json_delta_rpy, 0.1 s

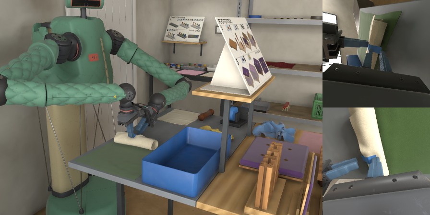R 565 -295 852, 0 18 -98, 0 -98 -18, 0. L 565 -221 847, -1 -86 -51, 0 51 -86, 21. Base. Camera 1311 -1423 1385, -44 85 -28, 88 47 2

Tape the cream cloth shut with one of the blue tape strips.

{"left": {"position": {"x": 0.0, "y": -2.1, "z": 0.6}, "rotation": {"roll": 0.8, "pitch": 0.0, "yaw": 0.0}, "grip": 0.16}}
